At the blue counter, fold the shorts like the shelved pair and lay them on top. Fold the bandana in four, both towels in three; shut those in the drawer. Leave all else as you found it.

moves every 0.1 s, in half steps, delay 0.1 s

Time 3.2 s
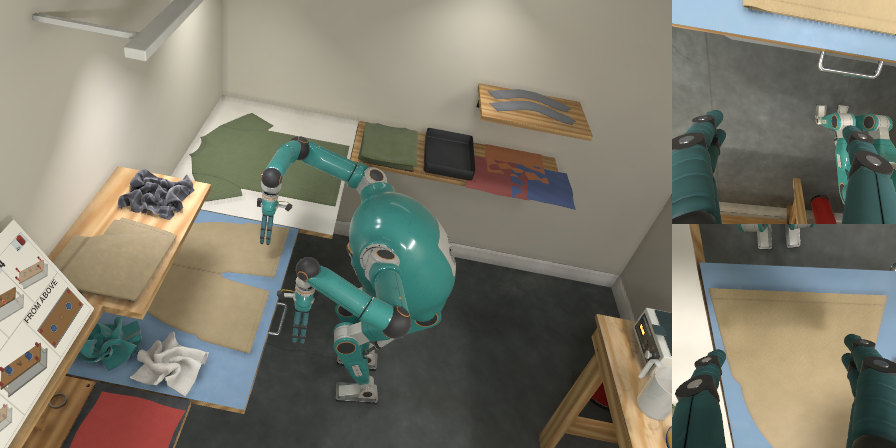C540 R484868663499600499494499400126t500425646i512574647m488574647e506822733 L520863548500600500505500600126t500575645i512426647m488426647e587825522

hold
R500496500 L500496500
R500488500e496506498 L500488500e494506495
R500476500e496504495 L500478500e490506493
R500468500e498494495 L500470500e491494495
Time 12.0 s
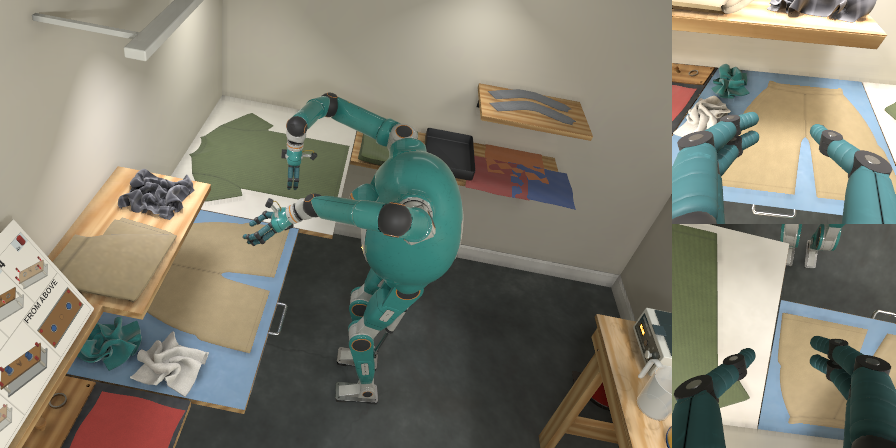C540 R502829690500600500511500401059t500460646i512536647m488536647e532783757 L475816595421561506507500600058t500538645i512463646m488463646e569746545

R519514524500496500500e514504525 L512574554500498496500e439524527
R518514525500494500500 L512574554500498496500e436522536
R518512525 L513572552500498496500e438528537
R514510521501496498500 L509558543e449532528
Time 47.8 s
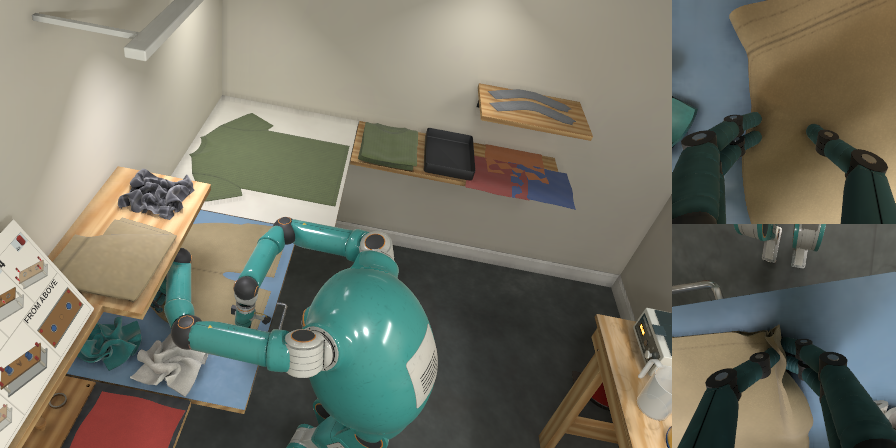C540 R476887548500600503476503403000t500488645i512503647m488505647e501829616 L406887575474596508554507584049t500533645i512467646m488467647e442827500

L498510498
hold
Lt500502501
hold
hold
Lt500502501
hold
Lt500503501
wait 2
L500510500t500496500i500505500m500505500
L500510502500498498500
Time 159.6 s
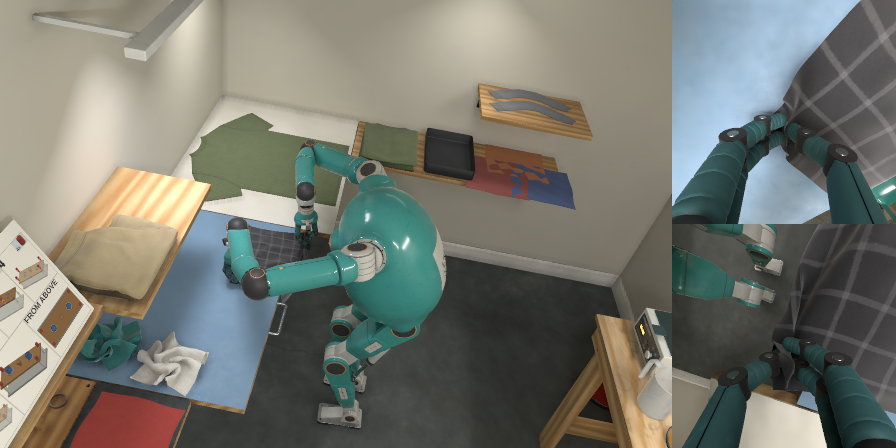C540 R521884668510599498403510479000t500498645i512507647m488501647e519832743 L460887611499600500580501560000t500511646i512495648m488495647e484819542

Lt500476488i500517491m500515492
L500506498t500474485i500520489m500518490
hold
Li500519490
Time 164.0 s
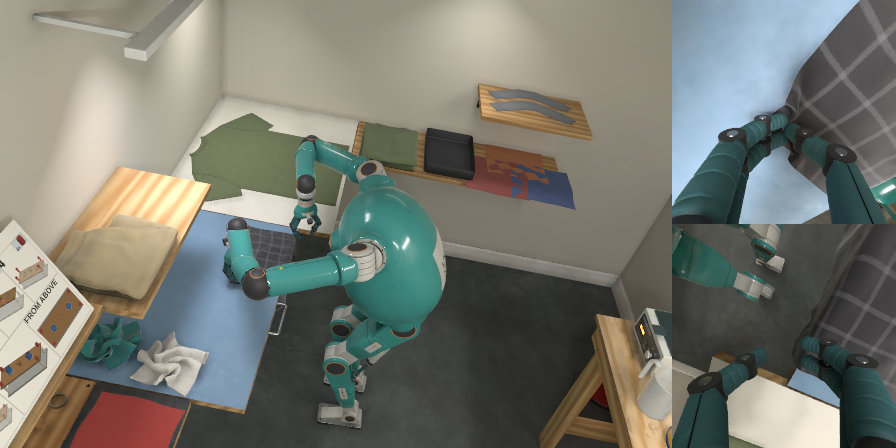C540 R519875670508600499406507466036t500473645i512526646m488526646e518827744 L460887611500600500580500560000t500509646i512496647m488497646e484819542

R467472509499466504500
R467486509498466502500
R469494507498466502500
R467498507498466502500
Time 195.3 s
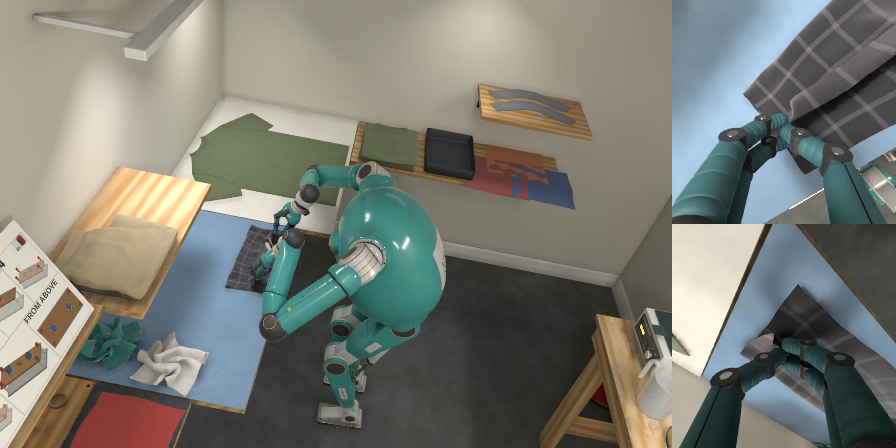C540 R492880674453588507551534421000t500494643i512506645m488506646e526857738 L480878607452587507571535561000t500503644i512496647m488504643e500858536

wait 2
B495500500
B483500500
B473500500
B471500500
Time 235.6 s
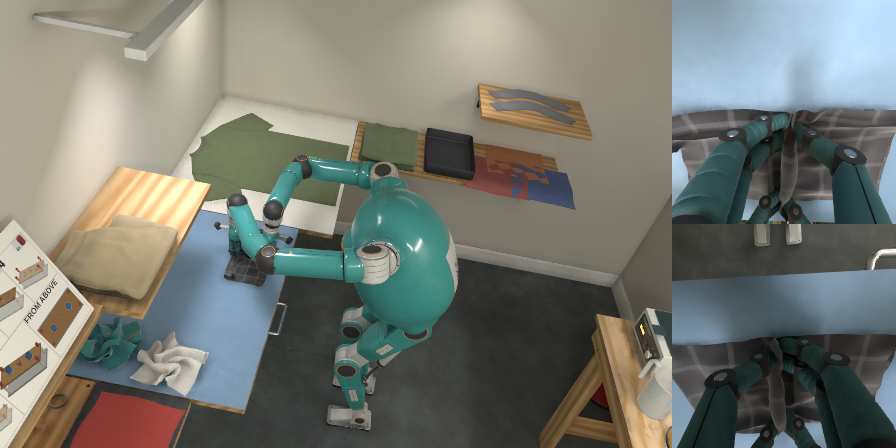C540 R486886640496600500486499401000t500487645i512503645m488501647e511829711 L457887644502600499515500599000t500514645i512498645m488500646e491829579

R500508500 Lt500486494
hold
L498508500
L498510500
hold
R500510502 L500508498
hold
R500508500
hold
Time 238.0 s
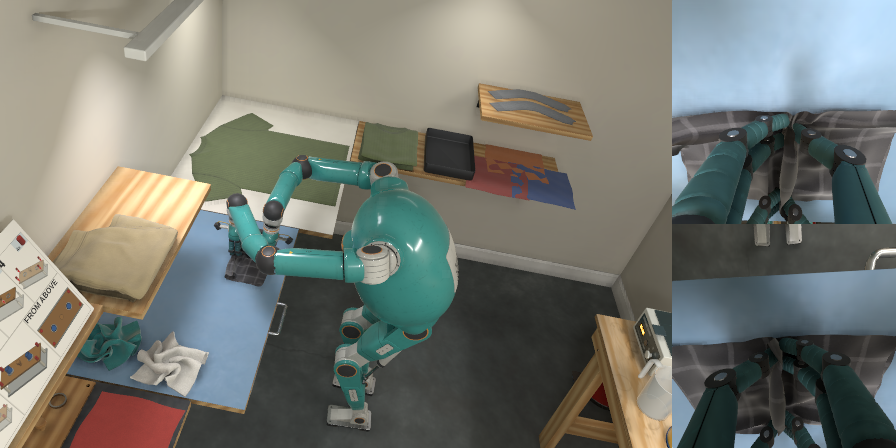C540 R486886640496600500486499401000t500487645i512503645m488501647e511829711 L457887644502600500515500599000t500514645i512498645m488500646e491829579

L500508498
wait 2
R503498504500498500500 L500498500500498500500
R505484505500494498500 L502484500500494500500
R505466507500492498500 L506464499500492500500
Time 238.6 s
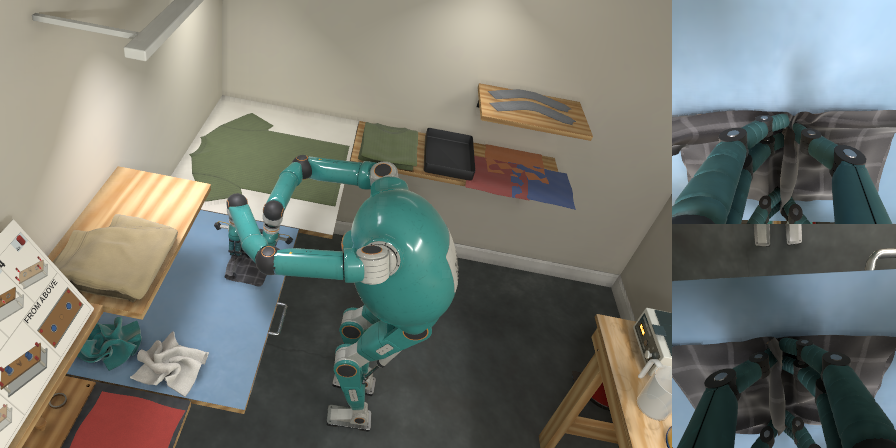C540 R486886640496600500486499401000t500487645i512503645m488500647e511829711 L457887644502600500514500599000t500514645i512498645m488500646e491829578

R507452507500492500500 L510450499500492500500
R510450511500490500500 L510448497500490500500
R510452515502488500500 L512450498500488500500
R511454519502480500500 L516454498500480500500
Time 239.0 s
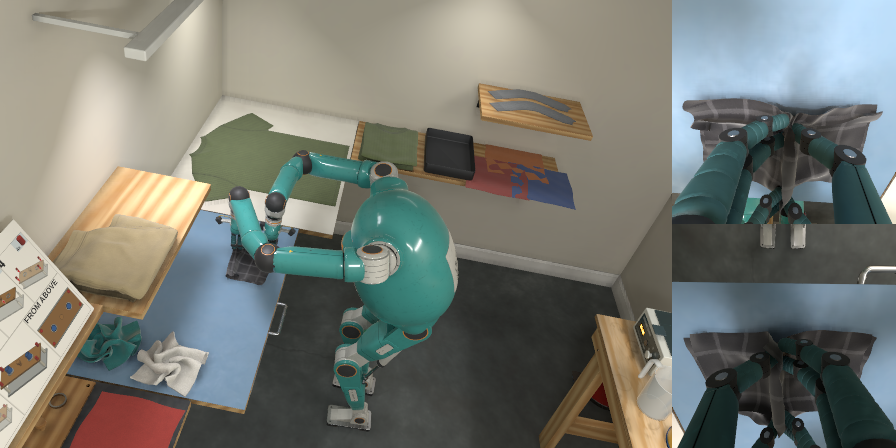C540 R488877642497600499493499400000t500489645i512502645m488500647e511824714 L459878643502600500507500600000t500514645i512498645m488500647e490825577

R513456522500472500500 L518454497500472500500
R514456524500470498500 L520456497498470500500
R516456526500470498500 L522458499498470500500
R516458526500470500500 L522458499500470500500e499474492
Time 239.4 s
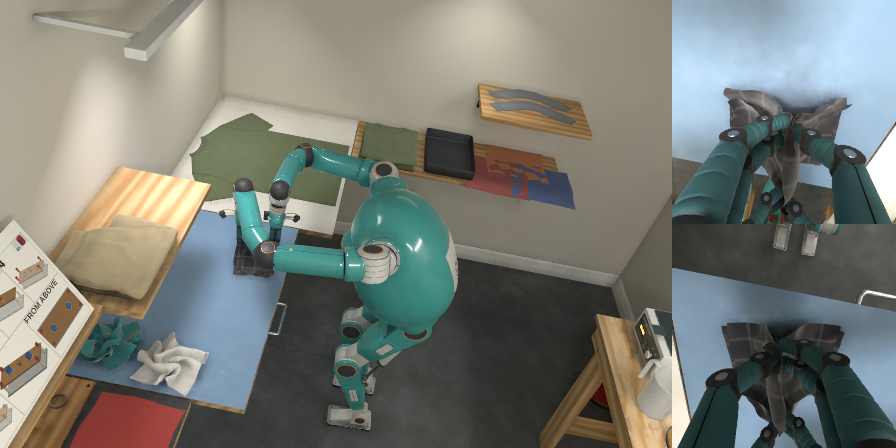C540 R491866647497600499514500401000t500489645i512502645m488500647e513818720 L463866643501600500486500599000t500514645i512498645m488500647e490819575

R516460528500472500500 L524460496500470498500e498464488
R518462528500470500500 L528462498500470498500e500466486
R518468528500468500500 L532468499500470500500e500470488
R516474526500468500500 L532474499500470500500e502468488
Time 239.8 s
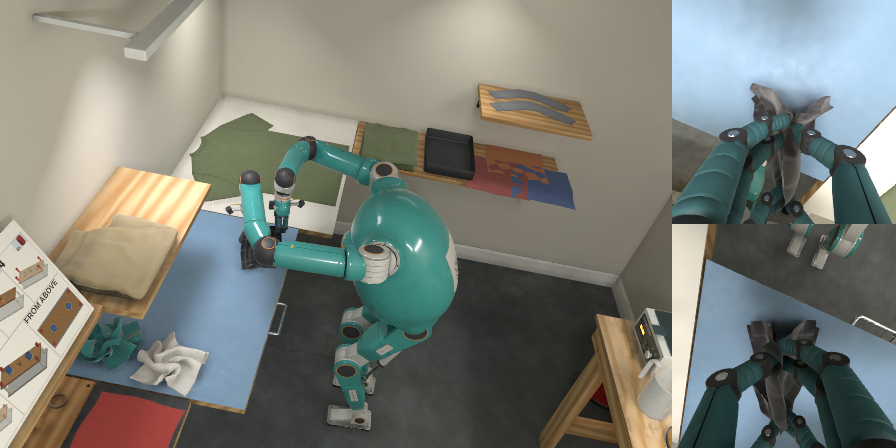C540 R495857653496600498536499407000t500489645i512502645m488500647e516813726 L469857643501600501464500593000t500514645i512498645m488500647e489812572

R516482524502470498500 L534484499500468498500e501478492
R515486522502470498500 L534486499500468498500
R517490522500468498500 L536490499500468500500
R516488524500468500500 L536486501500468500500
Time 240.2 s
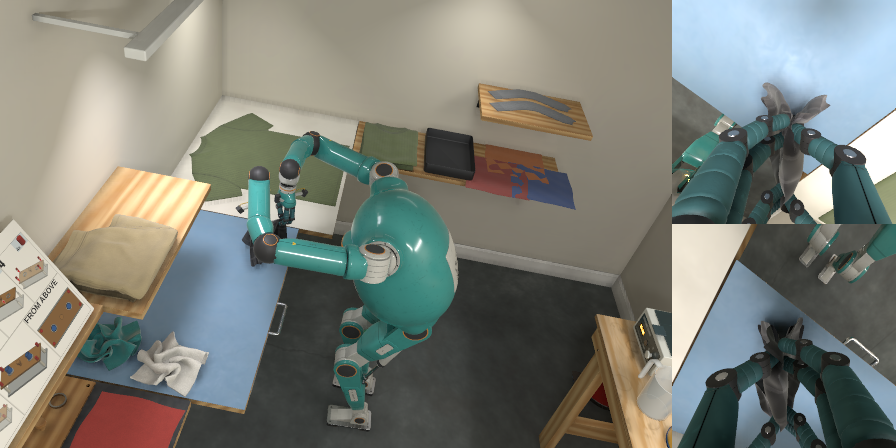C540 R499853659498600498557500418000t500489645i512502645m488500647e519812731 L477854642501600501443500582000t500514645i512498645m488500647e490808570

R518488524500468500500e518488526 L537488503500468500500
R516488524500470500500e520478525 L538488500500468500500
R515490522500470500500e522472527 L538490500500470498500
R517492520500468500500e520480523 L536492501500470498500
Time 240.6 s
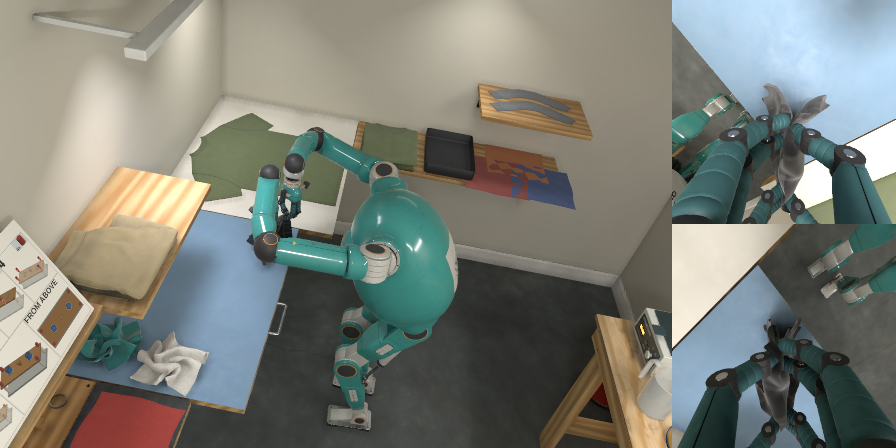C540 R502850663498600497573500432000t500489645i512502645m488500647e522810735 L484851643500600501426499568000t500514645i512498645m488500647e490807569

R519492519500468498500 L538492500500468500500
R519494519500470498500 L540494500500470500500
R523496519500472500500 L545496501500472500500
R526502514500476500500 L549502501500474498500
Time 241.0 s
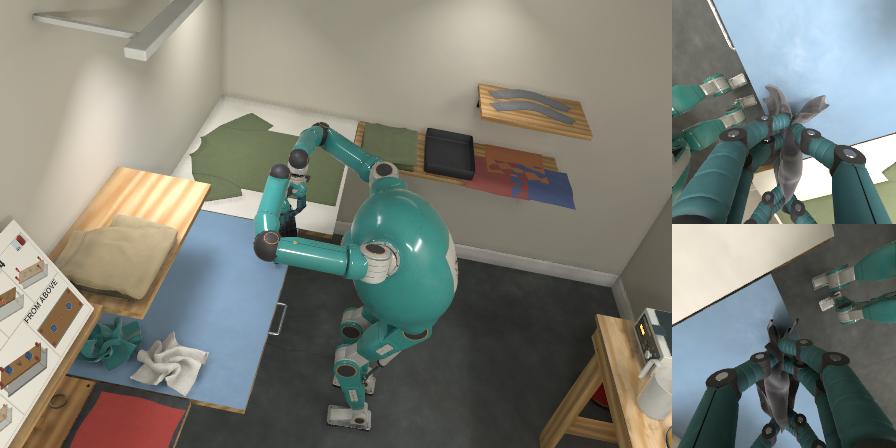C540 R506849668499600497587499451000t500489645i512502645m488500647e526807739 L492849643500600501413500549000t500514645i512498645m488500647e490805569

R530506512500478500500 L553506500500476498500
R530508510500478500500 L553508500500478500500
R530508510500476500500 L553510500500478500500
R529512508500474498500 L551514500500476498500
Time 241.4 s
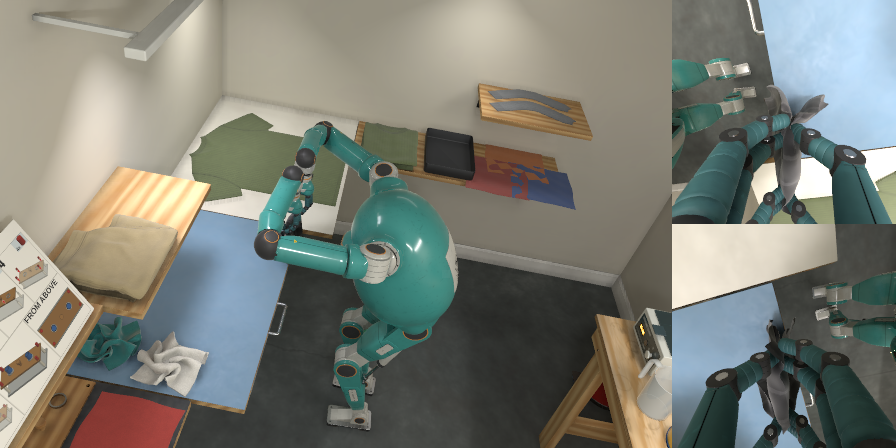C540 R513850671499600497595500470000t500489645i512502645m488500647e530808744 L505850643500600501405499530000t500514645i512498645m488500647e490805571

R529518506500476498500 L549520501500474498500
R523532505500484500500 L536532501500484500500
R515544504 L522542501500494500500
R509550503 L512550500
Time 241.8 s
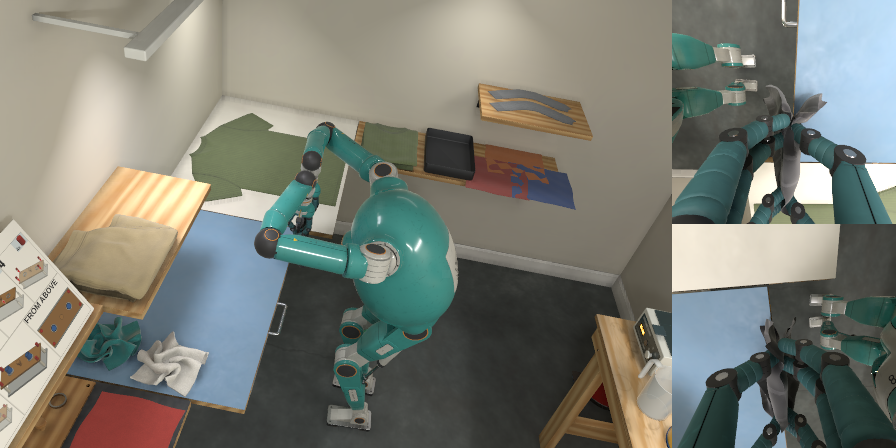C540 R518854672500600496599500484000t500489645i512502645m488500647e532810746 L514855643500600501401500516000t500514645i512498645m488500647e490806573

R502550500 L504550499
R502542500 L502542500
R502530500 L500530500
R502516500 L500516500
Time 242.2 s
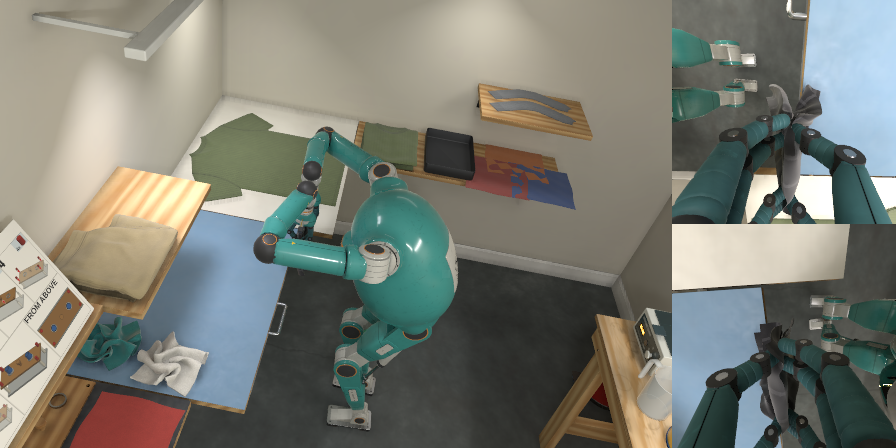C540 R519865672500600497599500484000t500489645i512502645m488500647e532817747 L515865643500600501401500516000t500514645i512498645m488500647e489812573

hold
L500500500
hold
hold
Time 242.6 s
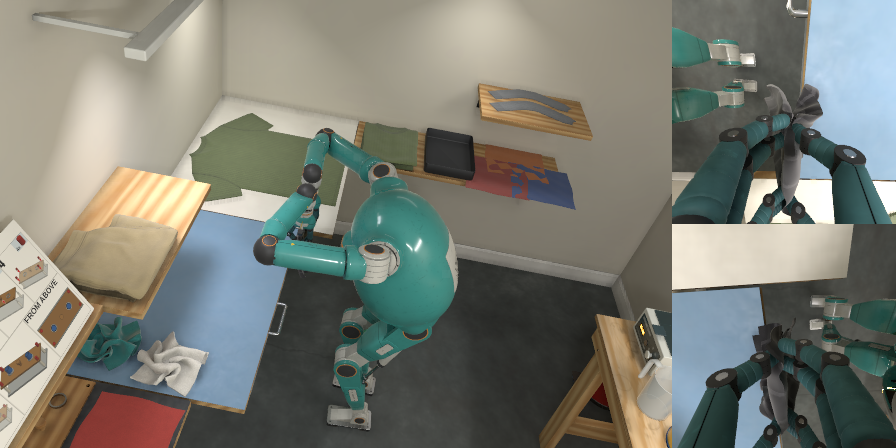C540 R519867672500600497599500484000t500489645i512502645m488500647e533818747 L515867643500600501401500516000t500514645i512498645m488500647e489813573

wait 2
R500488500 L500488500
R500474500e500478500 L502474500
R502460500 L504460499
R504450499 L506452497502500500500
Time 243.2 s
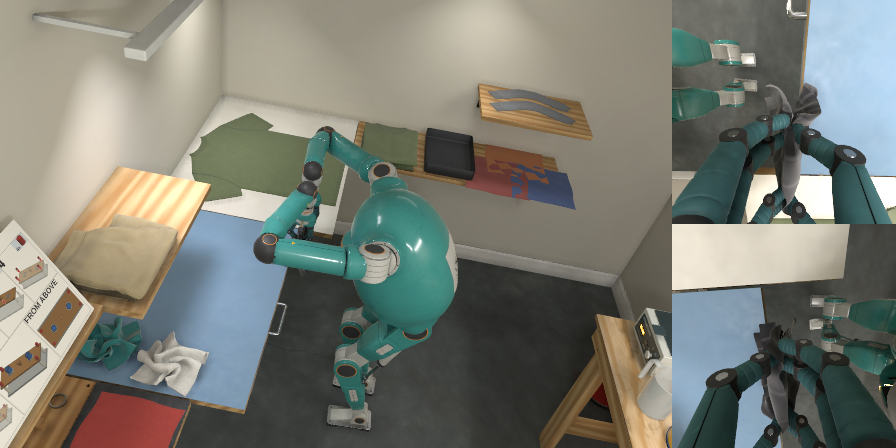C540 R520861672500600497599500484000t500489645i512502645m488500647e532814747 L516862643500600501401500516000t500514645i512498645m488500647e490810573

R504446497 L504448499
R504448497 L504448499
R504458499 L504456499
R502470500 L504468499
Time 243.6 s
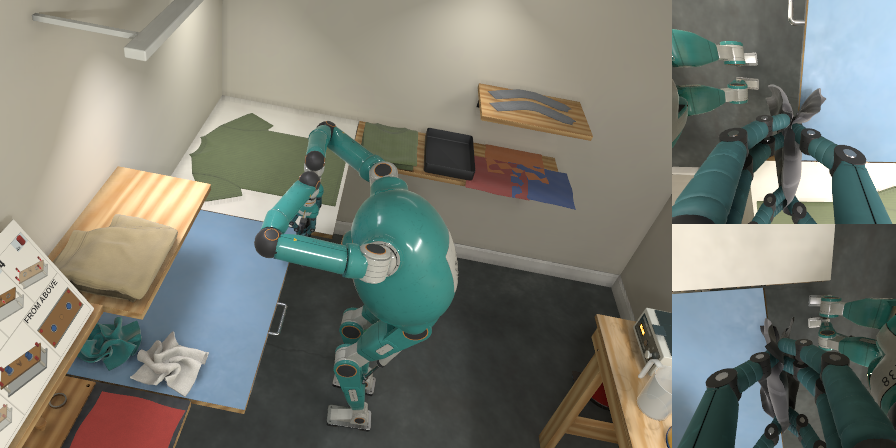C540 R520851672500600496599500484000t500489645i512502645m488500647e532809746 L517852643500600502401500516000t500514645i512498645m488500647e490805573

R500484500 L502484498
hold
hold
hold
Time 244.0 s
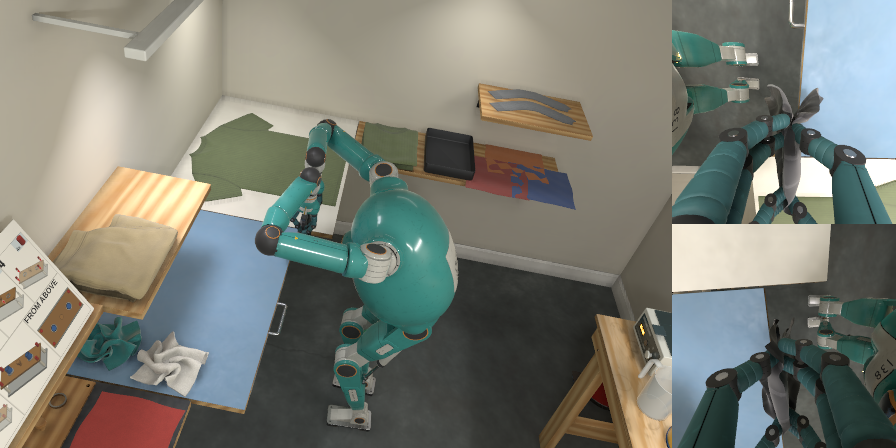C540 R521848672500600496599500484000t500489645i512502645m488500647e532807746 L517849643500600502401500516000t500514645i512498645m488500647e490803573

B497500500
B486500500
B473500500
R510496499 B467500501
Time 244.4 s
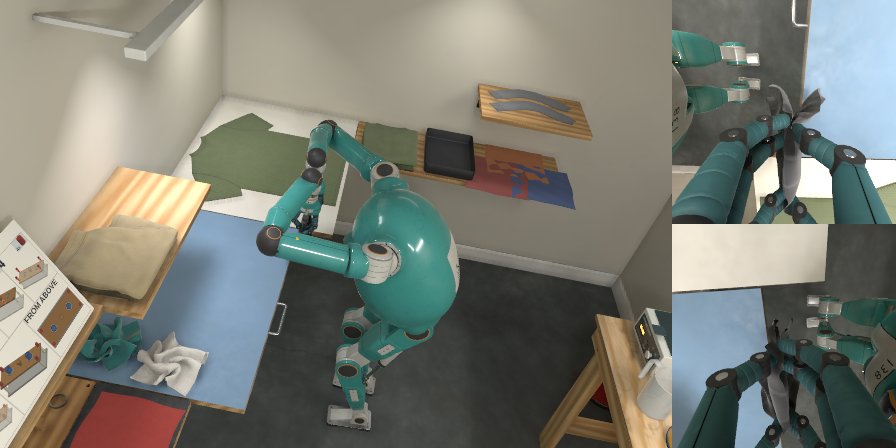C540 R525849671500600496599499484000t500489645i512502645m488500647e537807745 L521849642501600502401501516000t500514645i512498645m488500647e496803572

B474500501
hold
hold
hold
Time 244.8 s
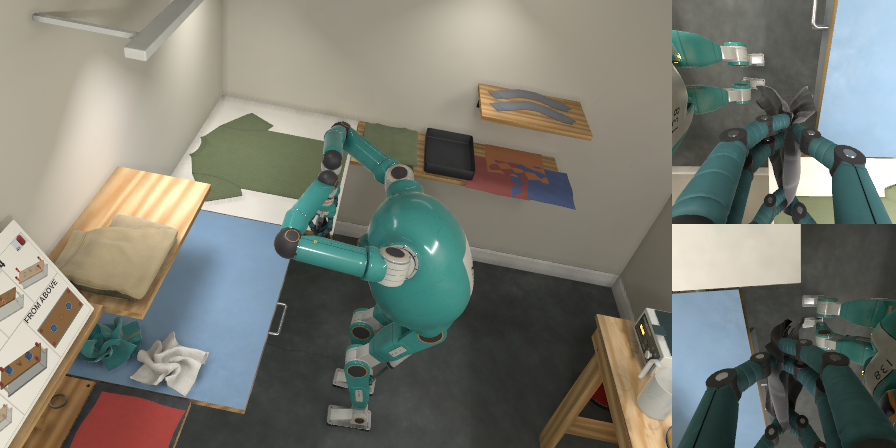C540 R533848670500600496599500484000t500489645i512502645m488500647e544807744 L529849641500600502401500516000t500514645i512498645m488500647e503803571

hold
hold
hold
hold
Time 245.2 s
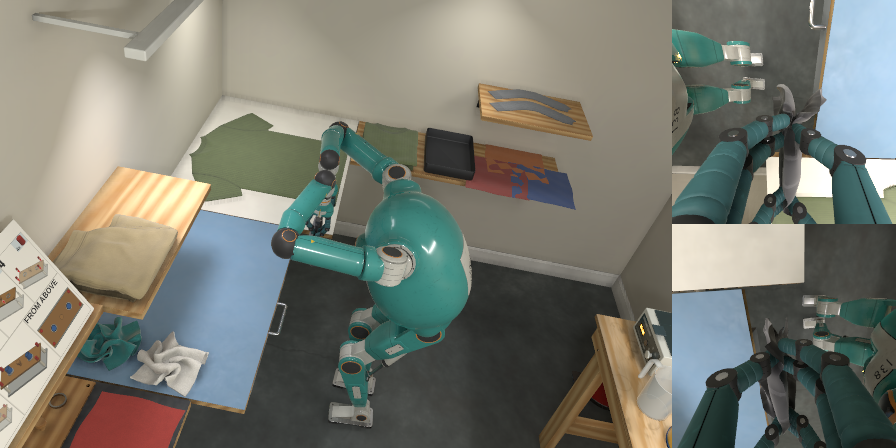C540 R533848670500600496599500484000t500489645i512502645m488500647e544807744 L529849641500600502401500516000t500514645i512498645m488500647e502803571

hold
hold
hold
R500512500 L500512500
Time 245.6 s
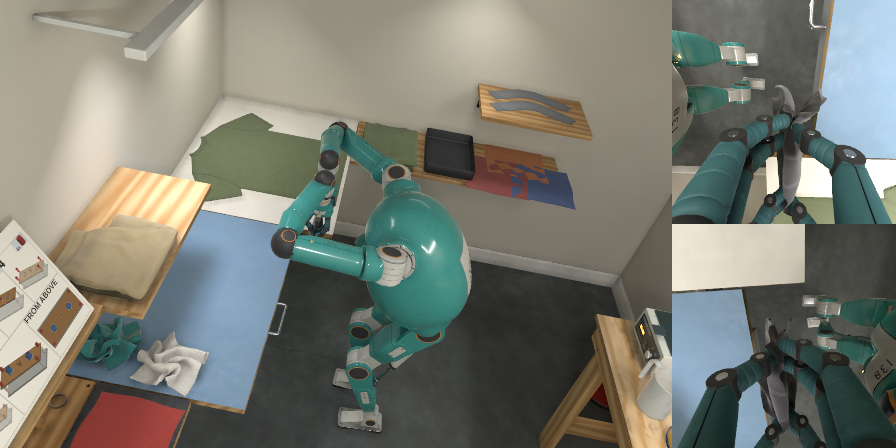C540 R533848670500600496599500484000t500489645i512502645m488500647e544807744 L529849641500600502401500516000t500514645i512498645m488500647e502803571

R502526500 L500526500
R504540499 L502540502
R504550499 L504548501
R504554499 L504554501
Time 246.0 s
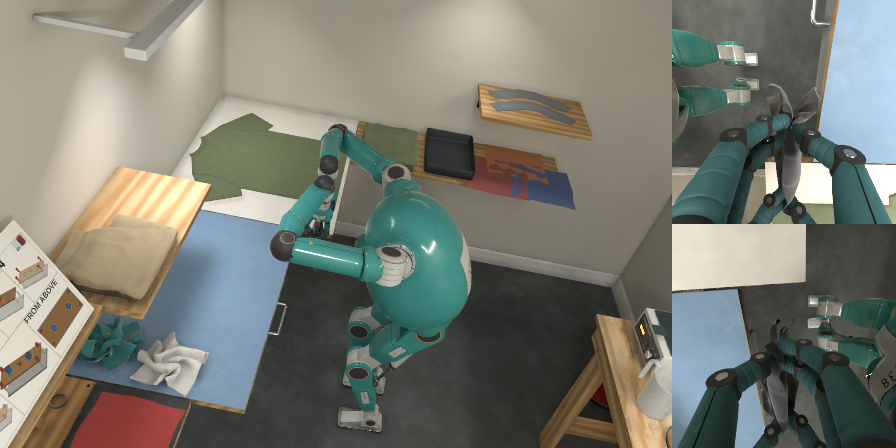C540 R533855670500600497599500484000t500489645i512502645m488500647e544810744 L529856641500600502401500516000t500514645i512498645m488500647e502806571

R502552500 L502552500
R502544500 L502542502500502500500
R504532499 L502530502
R502516500 L502516500
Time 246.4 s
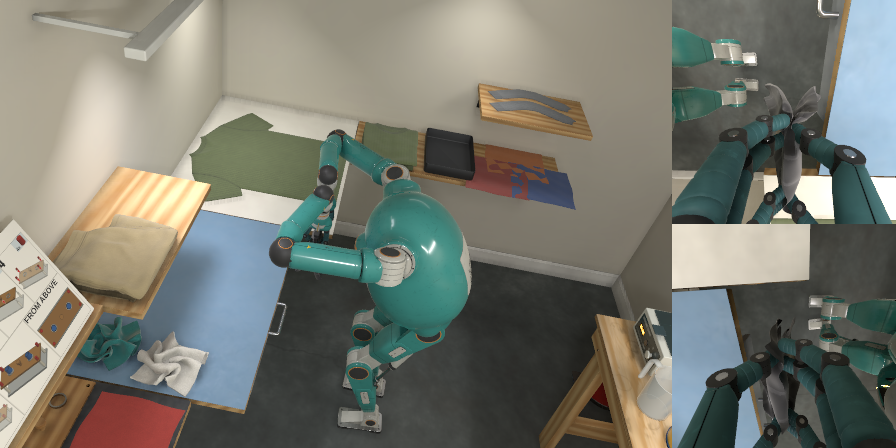C540 R534866670500600497599499484000t500489645i512502645m488500647e544817745 L530866641500600502401500516000t500514645i512498645m488500647e502813572

R500504500500500502500
hold
L500500500
hold
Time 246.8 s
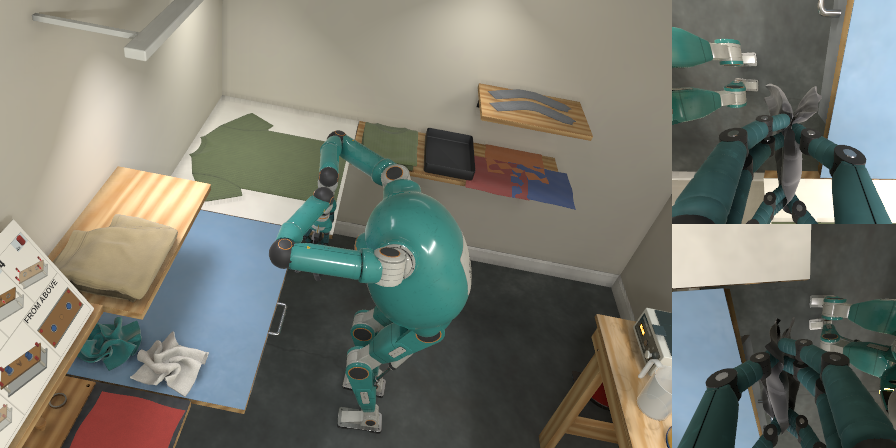C540 R534867669499600497599500484000t500489645i512502645m488500647e544818745 L530867641500600502401500516000t500514645i512498645m488500647e502814572

hold
hold
hold
hold
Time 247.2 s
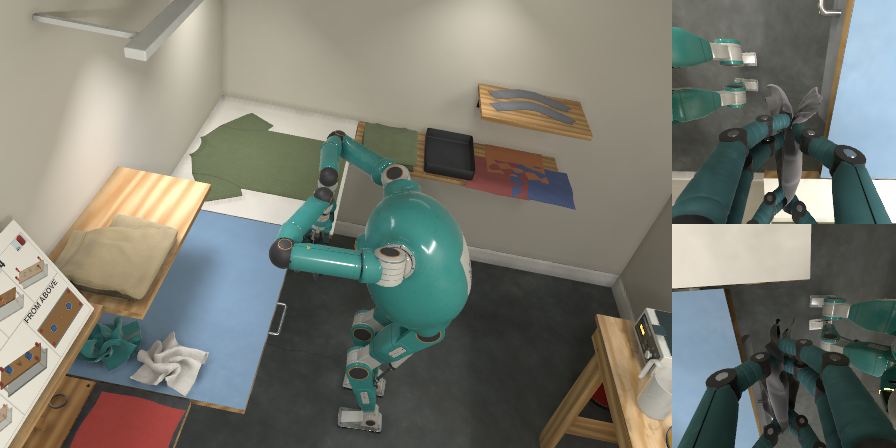C540 R534867670499600497599500484000t500489645i512502645m488500647e544818745 L530867641500600502401500516000t500514645i512498645m488500647e502814572

R492504503 L490504501
R481508505 L480508503
R468512505 L470512504
R462514506 L462514506
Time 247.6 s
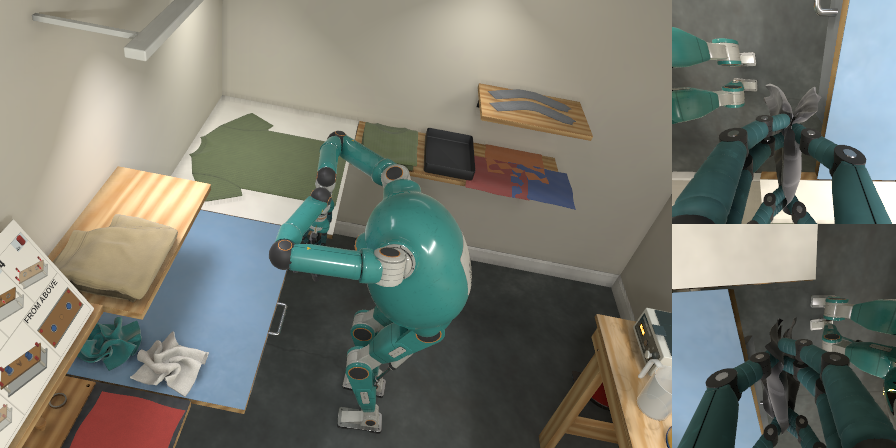C540 R531868670499600497599500484000t500489645i512502645m488500647e545818745 L527868642500600502401500516000t500514645i512498645m488500647e502814571

R458516506 L458516506
R458516506 L456516507
R458516506 L458516506
R458516506 L458516506500498502500
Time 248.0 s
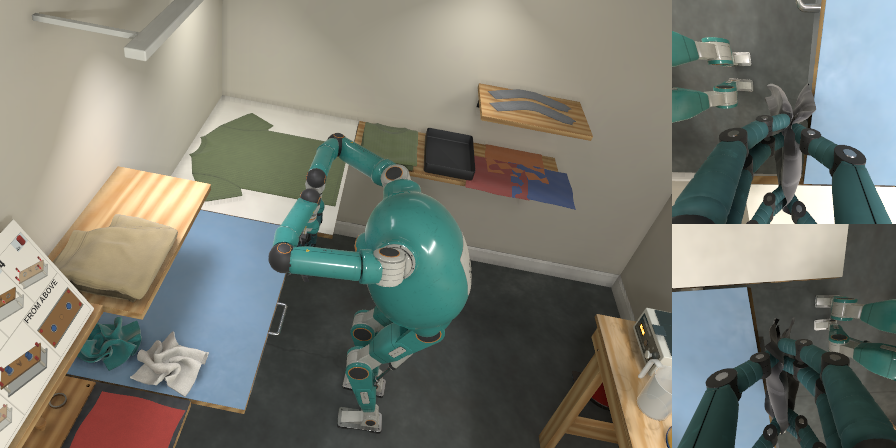C540 R522871672500600497599500484000t500489645i512502645m488500647e544821744 L518872643501600502401500516000t500514645i512498645m488500647e502816569

R458514506500502502500 L456514507
R456512507 L457512508501500504500
R456512507501500504500 L459510508
R458512506 L458512506501500504500
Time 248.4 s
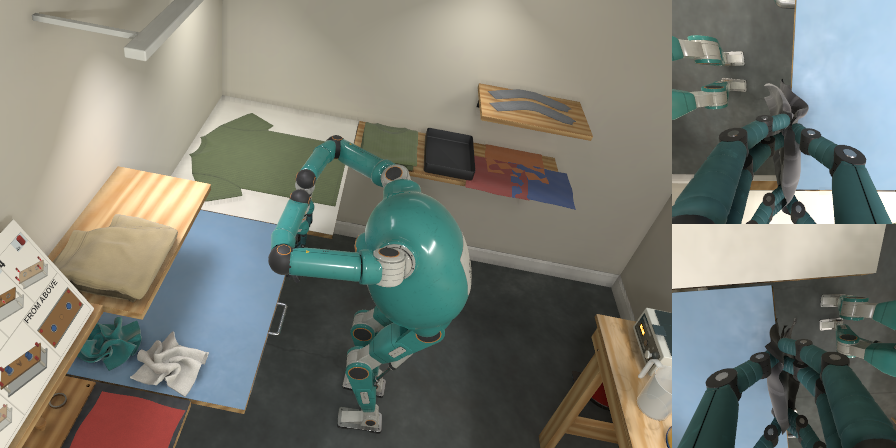C540 R513874673499600497599501484000t500489645i512502645m488500647e543823743 L509875644499600502401499516000t500514645i512498645m488500647e502818569

R458512506501500504500 L456512507501500504500
R456512505501500504500 L456512507501500504500
R456512505501500504500e493498493 L458512506501500504500
R456510507501500504500 L458510506501500504500
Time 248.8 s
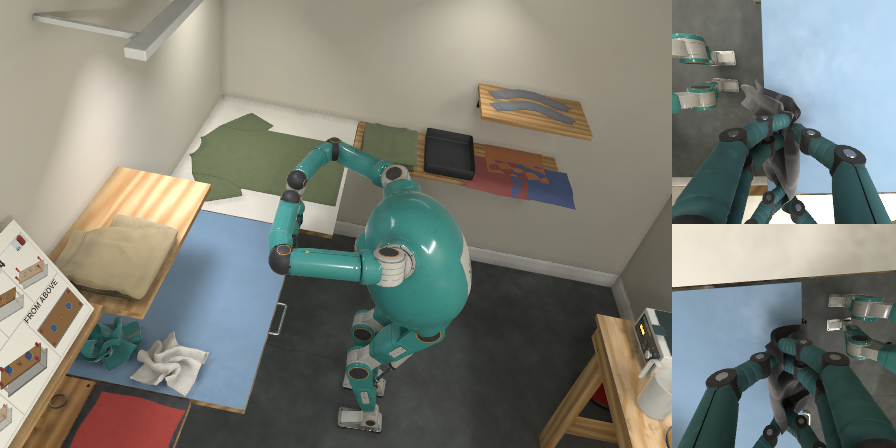C540 R503877674496600497599503484000t500489645i512502645m488500647e541824741 L499878646497600502401496516000t500514645i512498645m488500647e502819570

R456510507501500504500 L456510507
R458512506 L456512507500500502500
R456510507 L456510507
R456508507498500502500 L456508507500500502500
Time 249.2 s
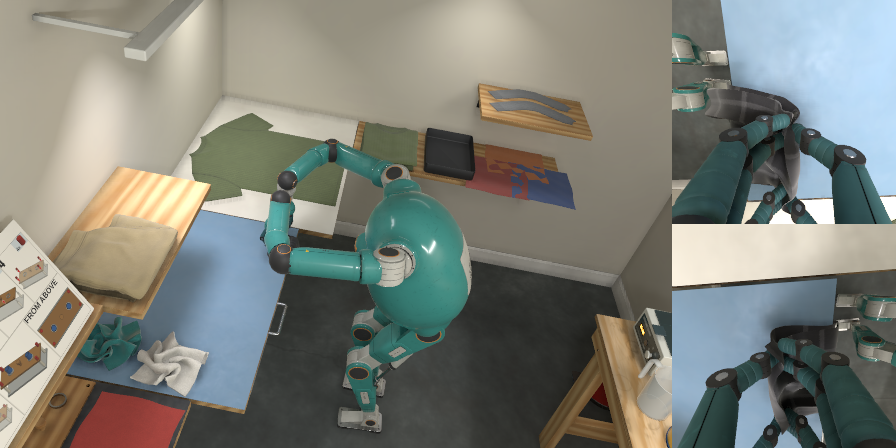C540 R494879676495600498599505484000t500489645i512502645m488500647e539824739 L489880647495600502401495516000t500514645i512498645m488500647e502820572

R456510507499500504500 L456510507
R456510507 L457510508501500504500
R456510507 L457510508
R456510505 L456510507
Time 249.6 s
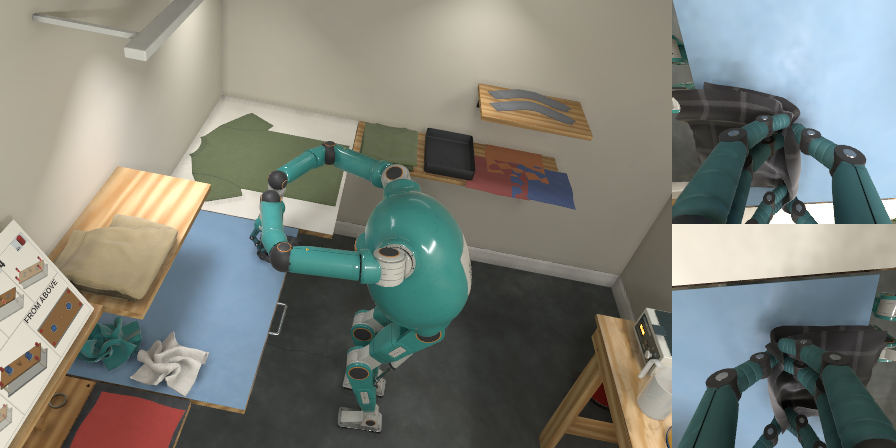C540 R484881677493600497598506484000t500489645i512502645m488500647e537826736 L480882648494600502401493516000t500514645i512498645m488500647e502821575

R456512507 L456512507
R460512506500500502500 L458512506
R468510505 L466510505
R476508504 L478508503
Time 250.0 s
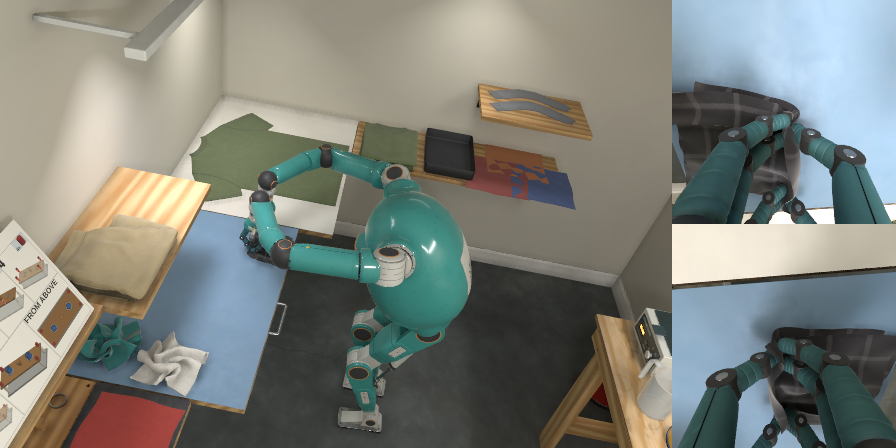C540 R475884679493600497598507484000t500489645i512502645m488500647e534827731 L470884649494600502401493516000t500514645i512498645m488500647e503822579

R486506502 L488506502
hold
R500500500
hold
Rm500489494 Li500508496m500511494
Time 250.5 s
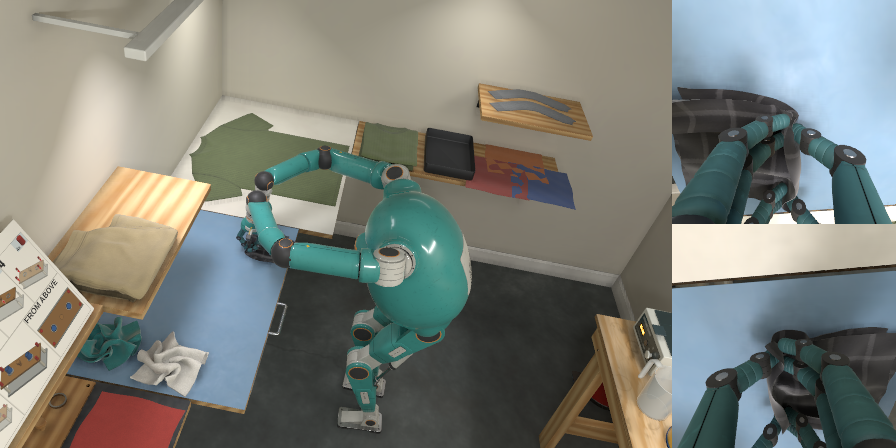C540 R472885679492600497598507484000t500489645i512502645m488500647e533828730 L468885650493600502402493516000t500514645i512498645m488500647e503822581

Rt500504497i500503499m500500498 L498500500t500495497i500498499m500500498
R498500500t500486500i500520502m500521501 L496500501t500512500i500480502m500479501
R496500501t500475501i500534502m500535501 L496500501t500524501i500466502m500466501
R496498501t500473502m500532501 L496498501t500526501i500469501m500470500
R496498501i500520500m500521499 Lt500516500i500479499m500479499
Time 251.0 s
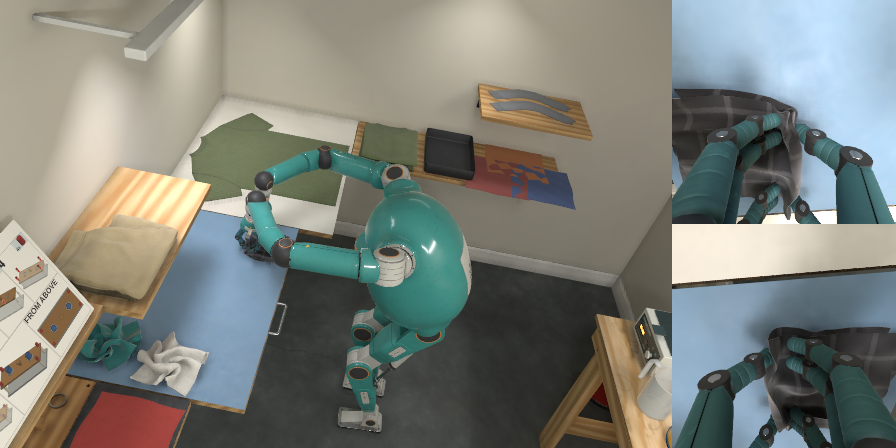C540 R472885679492600497598507484034t500473645i512524647m488523648e532828729 L468885650493600502402493516035t500529645i512476647m488478648e503822581

R496498501m500510499 L498498500t500506500i500491499m500489499
R496500501 L496500501
R496500501 L496500501
L496498503
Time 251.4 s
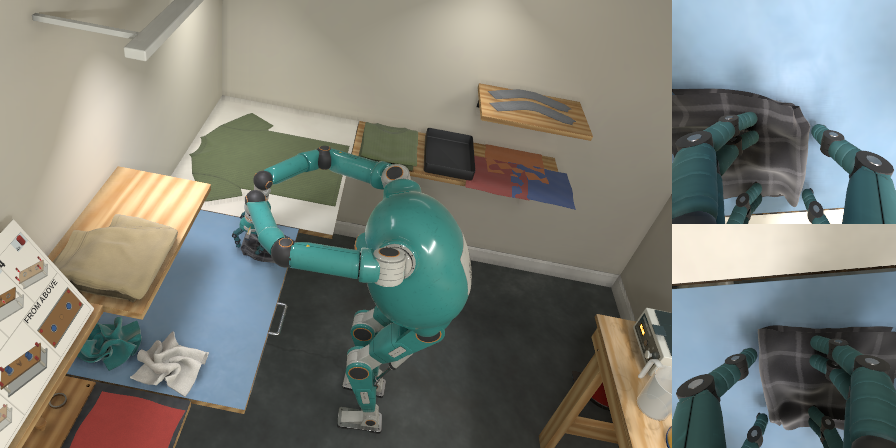C540 R471884679492600497598507484059t500461646i512537647m488537647e532827729 L467885650493600502402493516060t500540645i512463646m488463647e503822582

R498498500
R496498501 L496498501
R496498501
R496498501 L496500501
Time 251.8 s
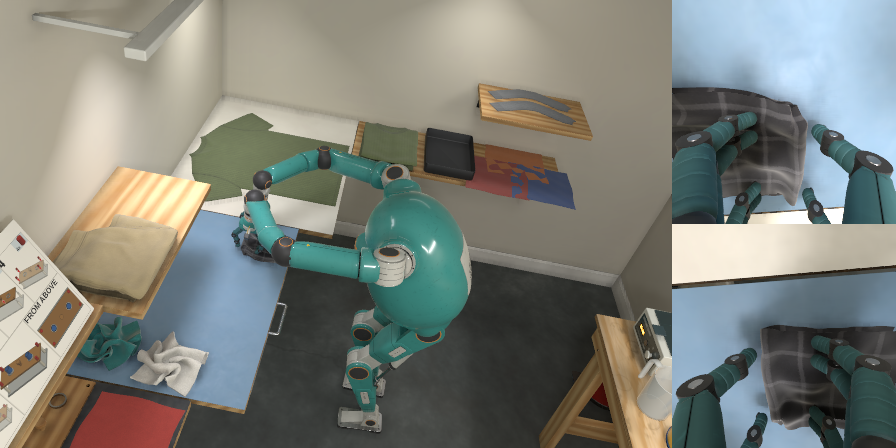C540 R470884679492600497598507484060t500461646i512538647m488538647e532827729 L466885650493600502402493516060t500540646i512463646m488462647e503822582

R496500501 L496500501
R496500501
L498498500
R498498498 L496498501
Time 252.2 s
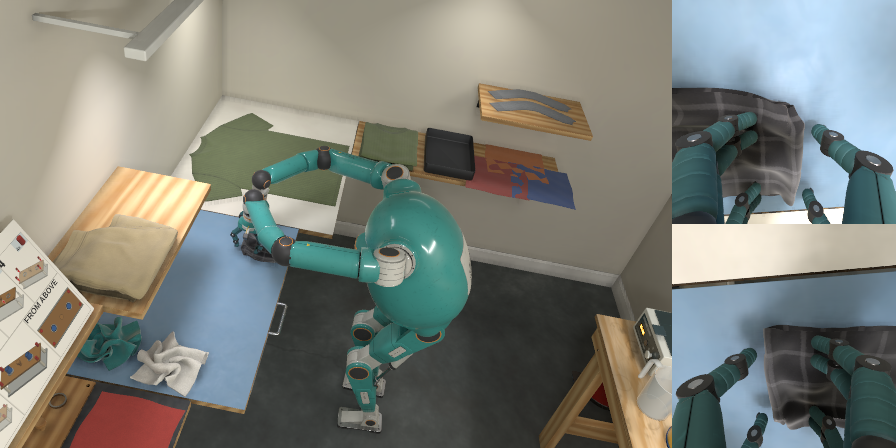C540 R470884679492600497598507484060t500461646i512538647m488538647e532827728 L466885650493600502402493516060t500540646i512462646m488462647e503822583

R496498499
L498500500
hold
hold
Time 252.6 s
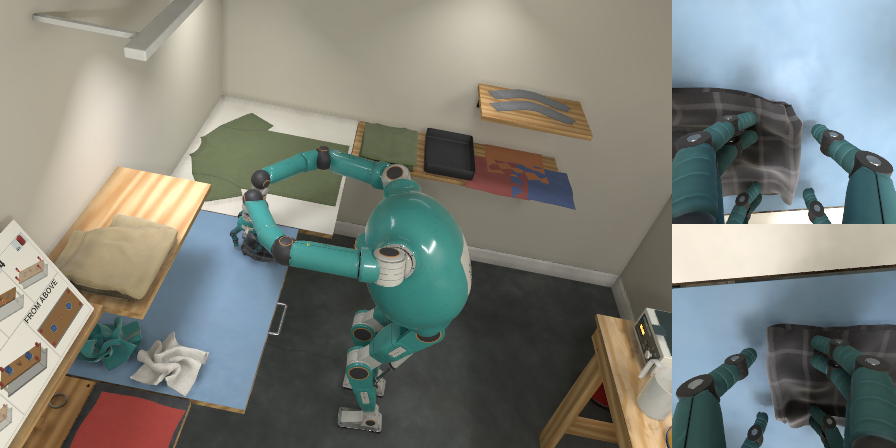C540 R469884679492600497598507484060t500461646i512538647m488538647e531827728 L465884650493600502402493516060t500540646i512462646m488462647e503822583

hold
R500484502 L500484500
R502468502 L502466498
R509450503500504500500 L506450489500502500500
R517442506500508500500 L513444480500506500500
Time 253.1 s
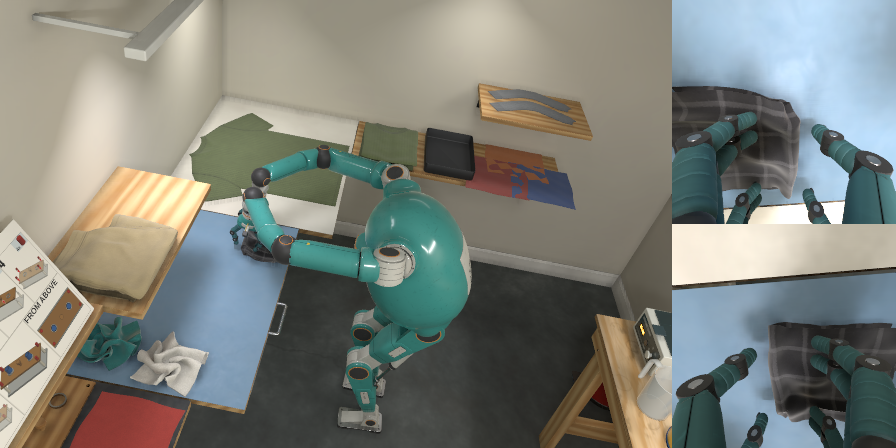C540 R469879679492600497598507484060t500461646i512538647m488538647e531824729 L465879650493600502402493516060t500540646i512462646m488462647e503818581

R526442508500514502500 L520440469499514504500
R534448511503520504500e516468528 L526446460497522505500
R539450514503522504500 L530450455497524505500
R539450514501522504500 L530448455497522505500
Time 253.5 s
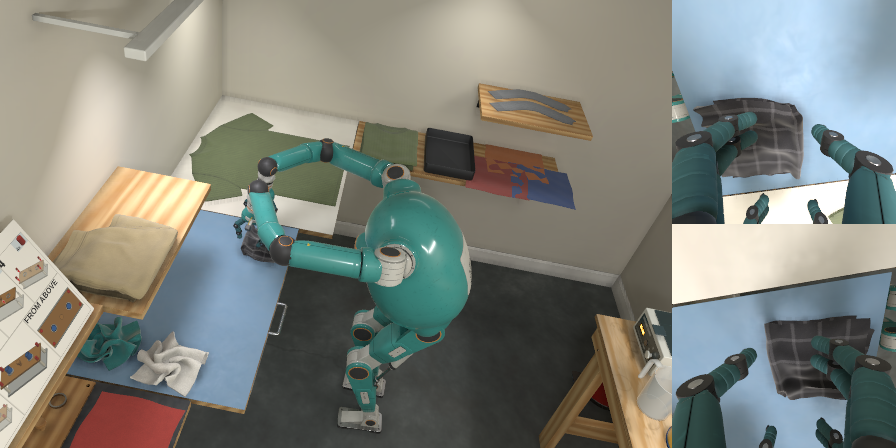C540 R475868681490600499596509474060t500461646i512538647m488538647e534819733 L469868644491600502404490526060t500540646i512462646m488462647e502813574

R539450514501522504500 L530446455497522505500
R538452512500522502500 L530452457496522503500
R530460510500518502500 L525462464498516502500
R522472509502512502500 L516472473498512502500
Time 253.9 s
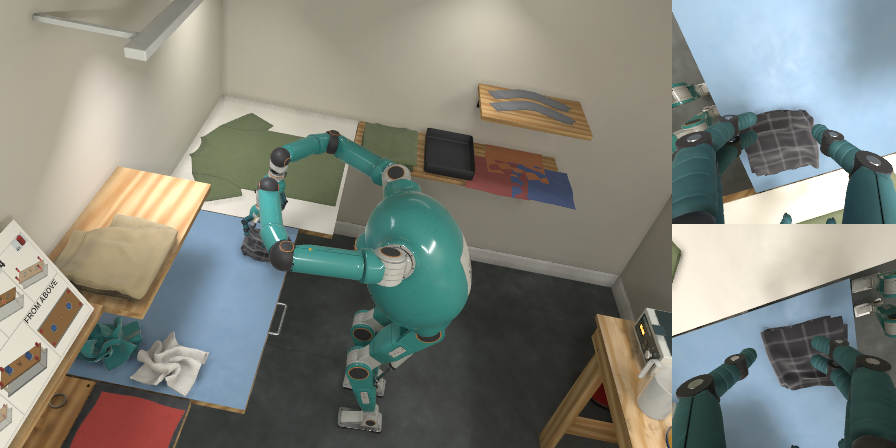C540 R483857684487599501590512458060t500461646i512538647m488538647e538814739 L476857634487599502410488542060t500540646i512462646m488462647e502807562

R511486504500506500500 L508484487
hold
hold
hold
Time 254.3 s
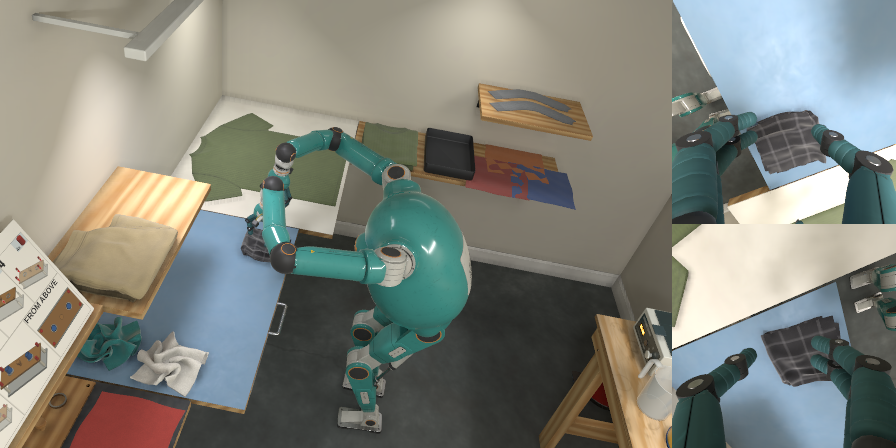C540 R486853685486599502587513453060t500461646i512538647m488538647e540812740 L478853631486599502413487547060t500540646i512462646m488462647e503805558

hold
B500501500
B500504500
B501507500
B501509500
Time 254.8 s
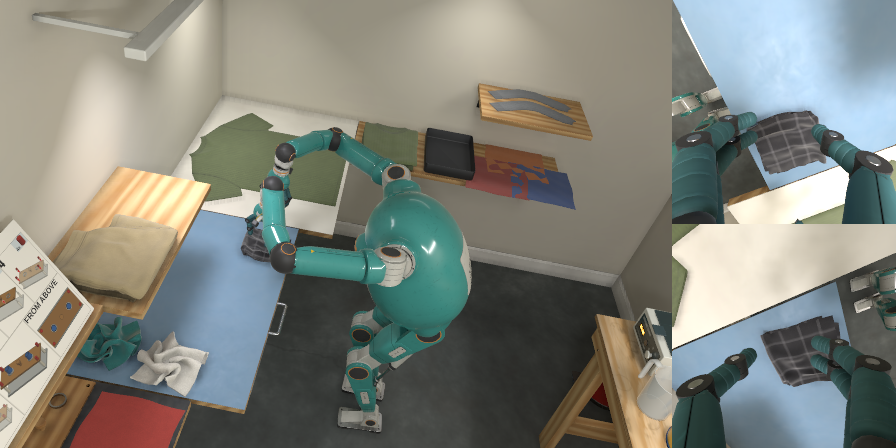C540 R486853685486599502587513453060t500461646i512538647m488538647e540812740 L478853630486599502413487547060t500540646i512462646m488462647e503805557

R500500498 B501512500
B501515500
B501517500
B501519500
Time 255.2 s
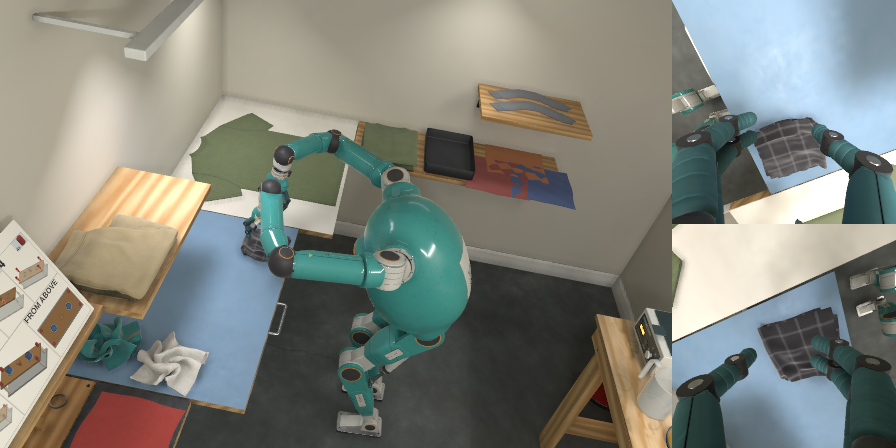C540 R485853680486599502587513453060t500461646i512538647m488538647e539812735 L477853625486599502413487547060t500540646i512462646m488462647e502805552

B502521500
B502524500
B502526500
B502528500
